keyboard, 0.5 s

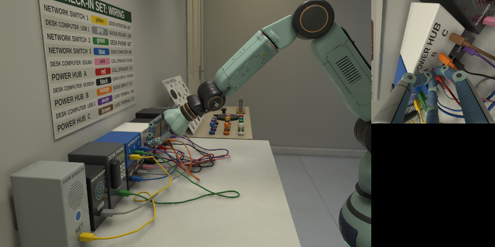R -123 272 951, -80 59 9, 57 80 -20, 1, tips 0 -1 143, 12 4 146, -11 4 147. Base. Camera 381, 0 22 98, 100 1 0

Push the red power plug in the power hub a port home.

> d5 r1 s1 z13 thumb 0 -21 9 index 31 16 17 middle -31 17 18
